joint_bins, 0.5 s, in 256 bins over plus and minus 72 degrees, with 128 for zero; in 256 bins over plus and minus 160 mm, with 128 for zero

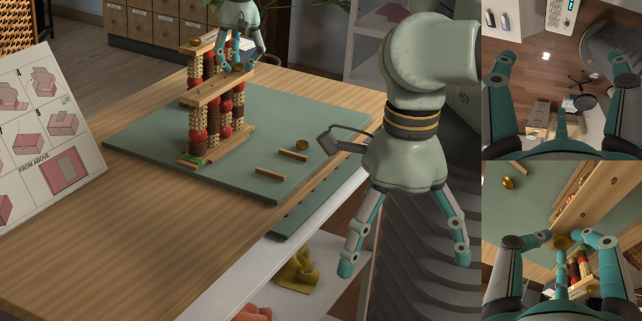R joints 121 80 -120 96 -120 110 -166, 404 -527 192, 0 1 -100, 82 -57 -1, 37, tips 0 -26 146, 23 13 146, -23 13 146. L joints -22 126 28 115 -87 93 -81, 390 357 310, 0 0 -100, 0 -100 0, 142, tips 0 82 147, 71 -41 147, -71 -41 147. Torso joints 427. Base. Camera 731 1064 826, -19 -86 -48, -98 19 3

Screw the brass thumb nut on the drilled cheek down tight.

128 128 128 128 128 128 136 36 128 135 128 120 124 128 136 123 128 128 128 128 128 128 128 128 255 128 128 128 128 128 128 128 128 128 128 128 128 128
